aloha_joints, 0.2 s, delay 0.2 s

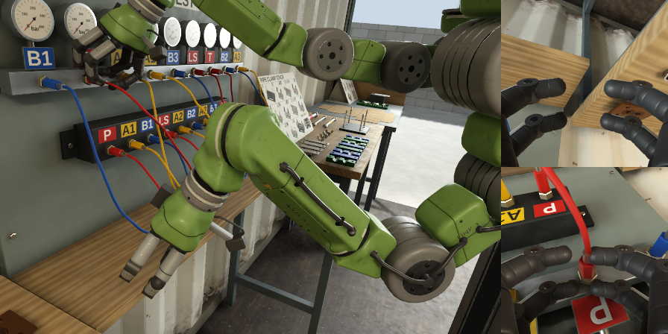R joints -39 82 -1 39 139 104 99, 696 256 349, 51 24 -82, 0 96 28, 12, tips 19 -18 131, 18 10 128, -18 13 131, -18 -13 131. L joints 31 -27 57 99 142 125 38, 459 396 120, 47 17 -87, -34 94 0, 33, tips 18 24 131, 18 -24 131, -18 -24 131, -18 24 131. Torso joints 663. Base. Camera 174 708 452, 37 -86 -36, -90 -43 10
[0.535, -0.466, 1.001, 1.730, 2.472, 2.174, 0.659, 0.26, 0.018, 0.024, 0.131, 0.018, -0.024, 0.131, -0.018, -0.024, 0.131, -0.018, 0.024, 0.131, -0.681, 1.438, -0.019, 0.676, 2.434, 1.815, 1.731, 0.10, 0.019, -0.018, 0.131, 0.018, 0.010, 0.128, -0.018, 0.013, 0.131, -0.018, -0.013, 0.131, 0.663, 0.000, 0.000, 0.000]

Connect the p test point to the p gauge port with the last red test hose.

[0.538, -0.468, 1.002, 1.733, 2.473, 2.175, 0.657, 0.26, 0.018, 0.025, 0.131, 0.018, -0.025, 0.131, -0.018, -0.025, 0.131, -0.018, 0.024, 0.131, -0.720, 1.309, 0.096, 0.825, 2.302, 1.982, 1.652, 0.27, 0.019, -0.024, 0.131, 0.018, 0.025, 0.131, -0.018, 0.024, 0.130, -0.018, -0.024, 0.131, 0.663, -0.001, 0.000, 0.002]
